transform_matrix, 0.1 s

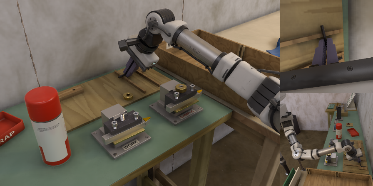R 866 -315 828, 51 10 -85, 86 -6 51, 5. Base. Camera 291 246 1267, 57 -61 -55, -74 -67 -2
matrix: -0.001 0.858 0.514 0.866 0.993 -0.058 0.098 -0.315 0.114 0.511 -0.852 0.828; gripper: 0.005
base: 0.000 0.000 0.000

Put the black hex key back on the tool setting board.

matrix: -0.001 0.858 0.514 0.866 0.993 -0.058 0.098 -0.315 0.114 0.511 -0.852 0.826; gripper: 0.020
